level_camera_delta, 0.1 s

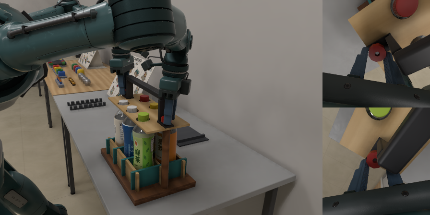R 30 273 690, -7 100 2, 28 0 96, 30. L -129 274 963, 6 100 -2, -28 0 -96, 30. Base. Camera 1262, 1 33 94, 100 -2 0

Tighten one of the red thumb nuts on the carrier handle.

R500500500500507500495 L499500500500506500495 B500500500
